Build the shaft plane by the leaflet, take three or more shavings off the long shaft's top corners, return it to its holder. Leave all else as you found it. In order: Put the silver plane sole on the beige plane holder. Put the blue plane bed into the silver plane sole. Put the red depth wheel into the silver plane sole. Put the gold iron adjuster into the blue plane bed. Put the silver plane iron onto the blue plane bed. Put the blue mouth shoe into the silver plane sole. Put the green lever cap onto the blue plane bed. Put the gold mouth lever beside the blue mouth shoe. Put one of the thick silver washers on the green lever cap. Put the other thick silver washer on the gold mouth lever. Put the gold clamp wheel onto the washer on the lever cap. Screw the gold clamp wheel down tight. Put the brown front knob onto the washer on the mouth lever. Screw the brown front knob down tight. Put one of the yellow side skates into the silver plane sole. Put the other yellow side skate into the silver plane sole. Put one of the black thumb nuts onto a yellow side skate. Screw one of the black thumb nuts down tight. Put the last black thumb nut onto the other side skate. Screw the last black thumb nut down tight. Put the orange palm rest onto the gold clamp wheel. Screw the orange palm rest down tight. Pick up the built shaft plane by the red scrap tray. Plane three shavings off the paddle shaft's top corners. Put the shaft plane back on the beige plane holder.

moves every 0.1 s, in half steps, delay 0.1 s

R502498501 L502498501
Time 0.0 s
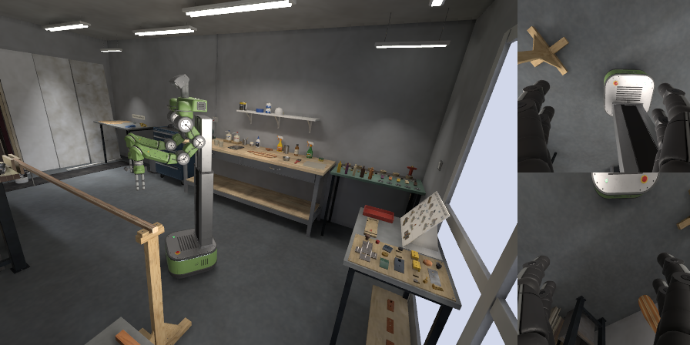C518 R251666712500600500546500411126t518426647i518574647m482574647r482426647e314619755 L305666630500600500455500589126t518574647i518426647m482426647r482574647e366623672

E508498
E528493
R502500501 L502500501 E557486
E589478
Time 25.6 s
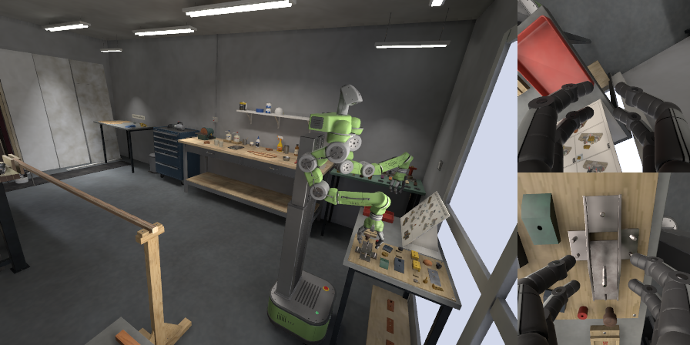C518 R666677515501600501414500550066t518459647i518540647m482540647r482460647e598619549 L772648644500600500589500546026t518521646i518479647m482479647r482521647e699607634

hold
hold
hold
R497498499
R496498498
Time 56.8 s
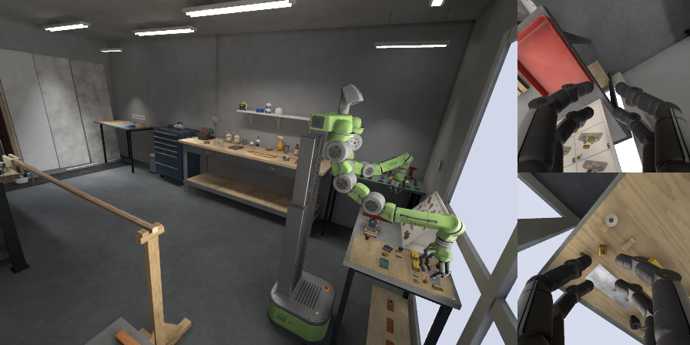C518 R717677463500600501474499597028t519478647i518522646m482522647r482478647e655615510 L772648644500600500589500546026t518521646i518479647m482479647r482521647e699607634

hold
hold
hold
hold
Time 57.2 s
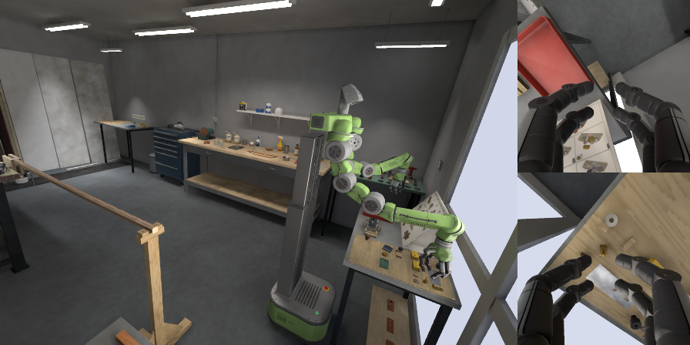C518 R717677464500600500474500597028t519478647i518522646m482522647r482478647e655615510 L772648644500600500589500546026t518521646i518479647m482479647r482521647e699607634

R500498500
hold
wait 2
Rt500505500i500496500m500495500r500505500
hold
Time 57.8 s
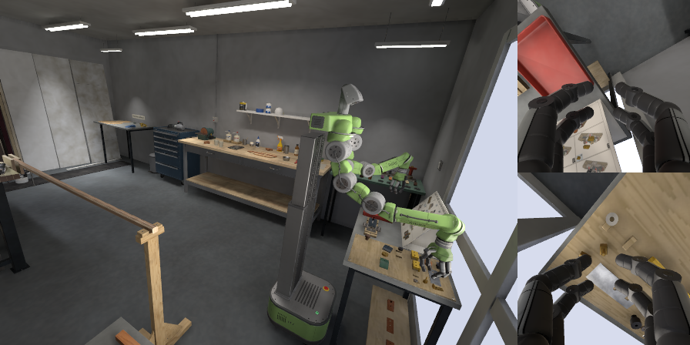C518 R718677464500600500474500597028t519478647i518522646m482522647r482478647e655615510 L772648644500600500589500546026t518521646i518479647m482479647r482521647e699607634

Rt500505500i500496500m500495500r500505500
Rt500503500i500496500m500496500r500504500
Rt500502499i500497499m500497499r500503499
Rt500506498i500491497m500490497r500509497
R498506501500502500500t500501500i500499500m500499500r500501500
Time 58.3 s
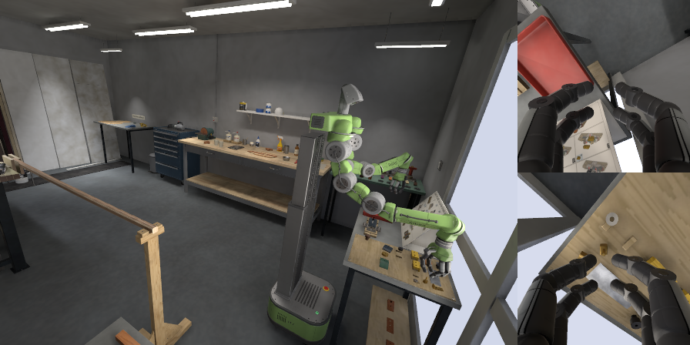C518 R718677464500600500474500597016t519485646i518517646m482516647r482485646e655615510 L772648644500600500589500546026t518521646i518479647m482479647r482521647e699607634

R498522501500506500500t500504499i500494498m500493498r500506498
R498530501500506500500t500497502i500502502m500504502r500496502
R498528501500504500500t500498501
R497516499
